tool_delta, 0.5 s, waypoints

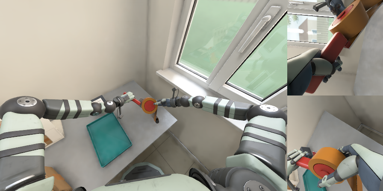R 69 529 387, -98 7 -18, -7 75 66, 81, tips 12 -8 104, 18 90 104, 4 88 105, -10 89 102. L -83 530 441, 9 72 69, -85 42 -33, 0, tips 31 -53 87, 17 -34 98, 4 -23 69, -7 -20 67. Base. Head -7 49. Camera 674, 0 76 65, 100 0 0

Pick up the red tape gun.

R489479451500500500500t500501500i501500499m500499500r500498500 L500500499500501499501t502484486i500502499m501502493r501501493 E500500
